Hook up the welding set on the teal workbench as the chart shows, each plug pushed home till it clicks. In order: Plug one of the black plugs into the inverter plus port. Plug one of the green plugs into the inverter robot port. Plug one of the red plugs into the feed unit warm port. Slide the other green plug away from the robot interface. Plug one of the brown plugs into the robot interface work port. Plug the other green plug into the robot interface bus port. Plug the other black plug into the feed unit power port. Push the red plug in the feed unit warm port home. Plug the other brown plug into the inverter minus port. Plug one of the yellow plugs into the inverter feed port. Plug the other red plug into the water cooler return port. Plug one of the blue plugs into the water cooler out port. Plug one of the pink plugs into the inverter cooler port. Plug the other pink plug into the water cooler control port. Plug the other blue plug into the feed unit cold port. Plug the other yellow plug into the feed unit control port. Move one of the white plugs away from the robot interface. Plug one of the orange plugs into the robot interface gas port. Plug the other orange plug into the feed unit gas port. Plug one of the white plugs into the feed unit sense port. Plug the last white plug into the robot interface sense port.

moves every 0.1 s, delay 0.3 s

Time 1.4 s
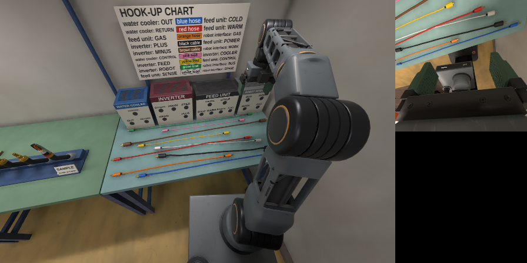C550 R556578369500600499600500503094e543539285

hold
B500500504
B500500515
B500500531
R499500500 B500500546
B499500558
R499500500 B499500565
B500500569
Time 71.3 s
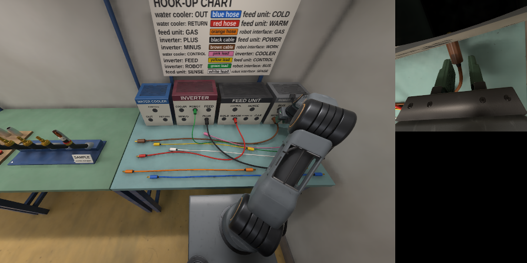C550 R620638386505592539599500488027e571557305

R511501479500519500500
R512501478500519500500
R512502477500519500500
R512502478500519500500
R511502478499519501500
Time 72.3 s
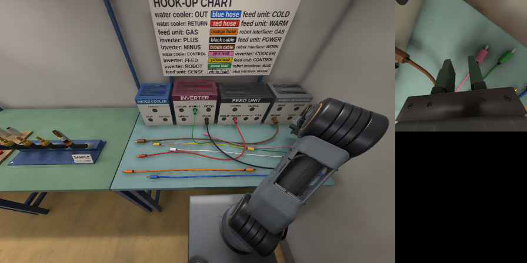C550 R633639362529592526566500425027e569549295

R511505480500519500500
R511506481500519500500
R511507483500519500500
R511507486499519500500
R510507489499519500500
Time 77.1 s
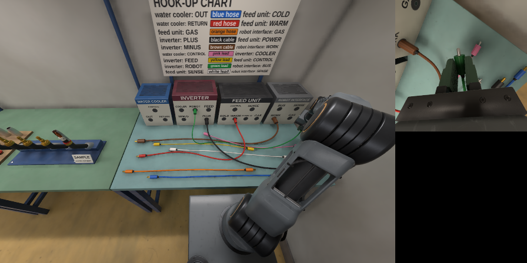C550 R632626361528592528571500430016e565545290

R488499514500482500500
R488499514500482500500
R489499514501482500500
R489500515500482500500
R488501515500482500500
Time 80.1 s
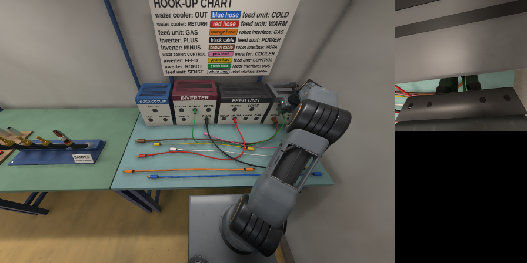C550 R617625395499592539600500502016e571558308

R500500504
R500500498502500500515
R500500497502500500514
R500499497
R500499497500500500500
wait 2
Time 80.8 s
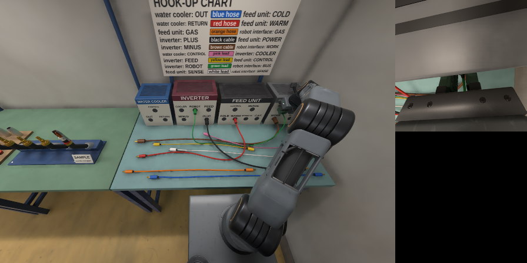C550 R618625393499591541600500502016e571557306

R501499499
R500489496500501500500
R500480492500503500500
R501486484500508500500
R503497476500514500500
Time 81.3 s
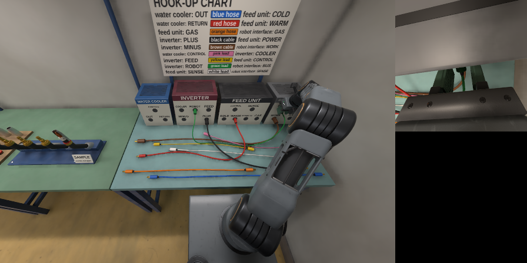C550 R618625392499592540600500502030e571556305

R504504472500517500500
R504506471500518500500
R504507471500518500500
R504507470499518500500
R504508469499518501500
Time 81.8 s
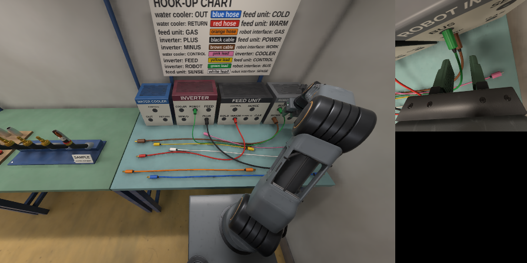C550 R619621381509591540598500479030e566549297

R504509469500518501500
R504509468500518500500
R503509467499518500500
R503510467499517500500
R504511467500517500500
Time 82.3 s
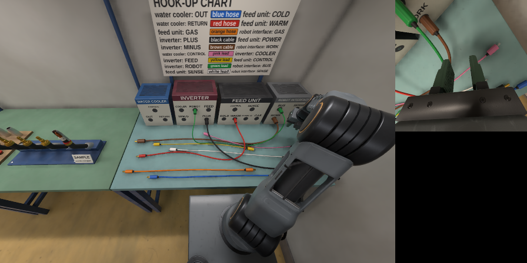C550 R621625364521591535585501447030e562543288

R503511466500518500500
R503512466499518500500
R504512467499518500500
R504512467500518500500
R503513468500518500500
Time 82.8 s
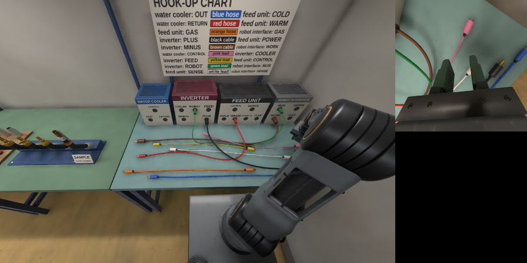C550 R623631345531592525563500422030e558540281

R503514470499518501500
R503514475499518501500
R503515479500518500500
R502515485500518500500
R502514490500517500500
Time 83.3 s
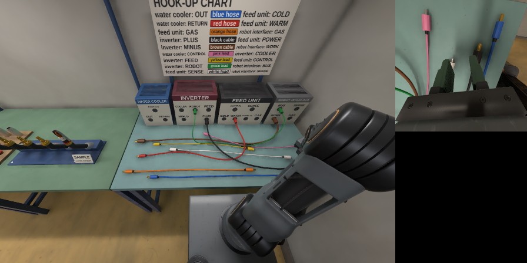C550 R625638328537592513533500405030e557539277

R502512494500514500500
R501509496500510500500
R500504498500505500500
hold
R500500500
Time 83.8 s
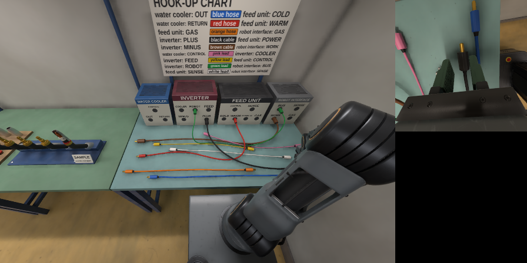C550 R626646321539592501503500400030e560540280

hold
hold
hold
R500508500500501501500
R500516500
R500517500
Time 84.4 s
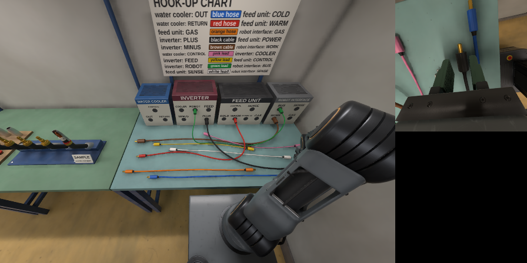C550 R626646321539592500501500400030e561541280

R499515499
R500513500
R500511500
R500506500
hold
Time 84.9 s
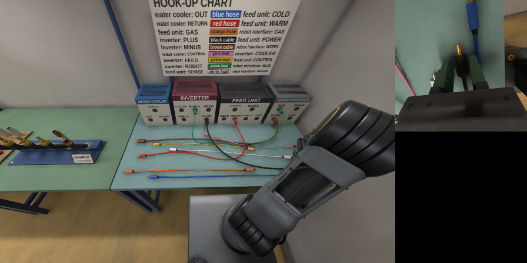C550 R626653321538592500500500400030e565543284

R500503500500500501470
hold
hold
hold
R500503502
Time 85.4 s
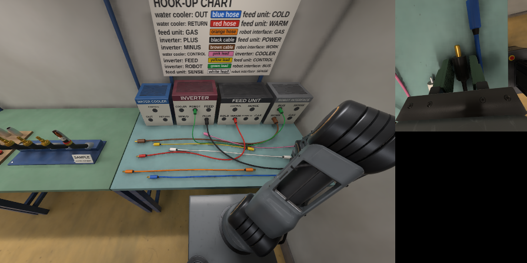C550 R626655321538592500500500400031e566544285

hold
R499496501
R497484500
R492476503500496500500
R486478510500488500500
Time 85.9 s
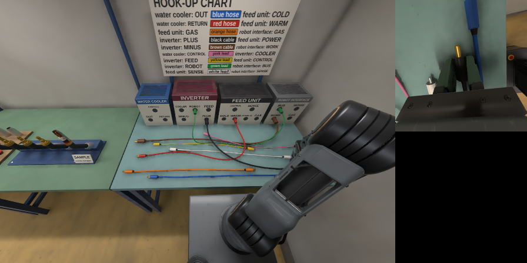C550 R626655320538593500500500400022e566544285

R482482516500483499500
R481486518500482499500
R481489518500482500500
R481490519500482500500
R480490519500482500500
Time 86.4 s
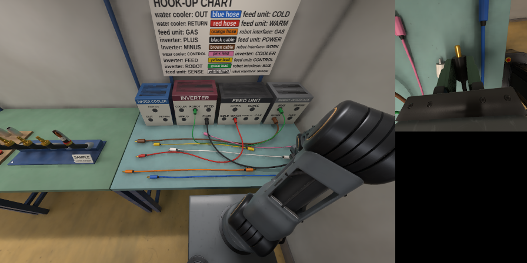C550 R620646324538592506515500401022e558539279

R480492519500481500500
R480493519500482501500
R480494520500482501500
R480495520500481500500
R480496520500481500500
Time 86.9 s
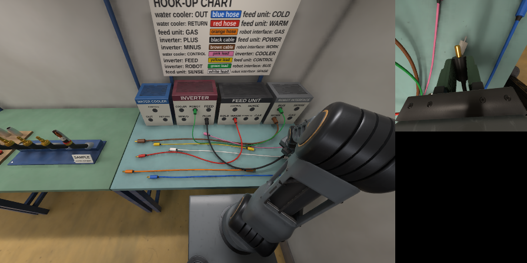C550 R610640335535592519548500412022e552538276

R479497520500482500500
R479499520500482500500
R479501521501482500500
R479502521501481501500
R478503521500481501500
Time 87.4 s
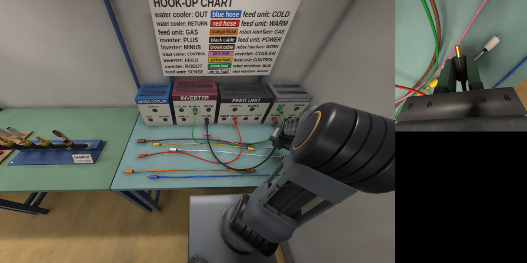C550 R598637346526592529575499434021e549537276

R479504522500482500500
R478507524500482500500
R477510525500481500500
R477512526500482500500
R477514529500482500500
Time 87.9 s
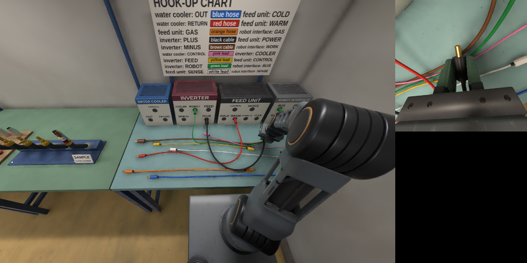C550 R587639357514592537593500464021e550538281

R480514529500484501500
R487512526500489501500
R494508518501495500500
hold
R499500501500500500500
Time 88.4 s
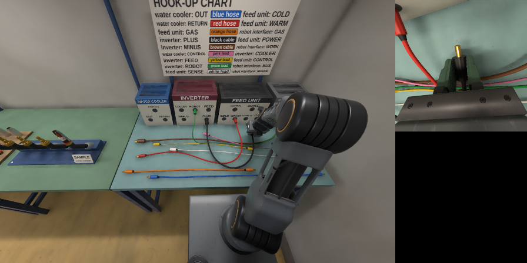C550 R574646372501592539600500498021e552543294

hold
hold
R501496506
R502493512
R502492515499500500500
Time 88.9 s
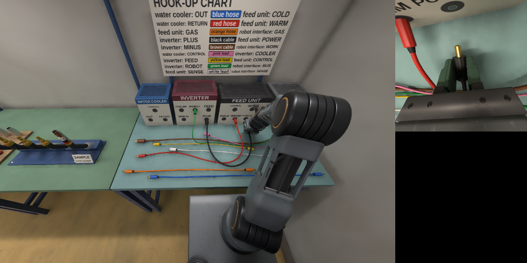C550 R573648377499592539600500502021e552545298

R502492514
R501494513
R501496512
R500499510
R500501508500501500500
